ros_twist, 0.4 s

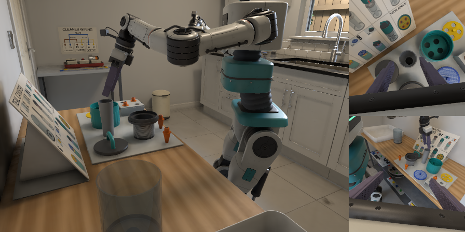R 314 -262 336, 19 85 -48, 97 -24 -4, 128. L 588 211 198, 38 4 -92, 9 -100 0, 70. Camera 261 1101 429, 8 -94 -34, -100 -9 1

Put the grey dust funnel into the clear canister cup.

right_twist: {linear: {x: 0.000, y: 0.000, z: 0.000}, angular: {x: 0.00, y: 0.00, z: 0.00}}
right_gripper: {position: 0.128}
left_twist: {linear: {x: -0.003, y: -0.007, z: 0.000}, angular: {x: 0.00, y: 0.02, z: 0.00}}
left_gripper: {position: 0.092}
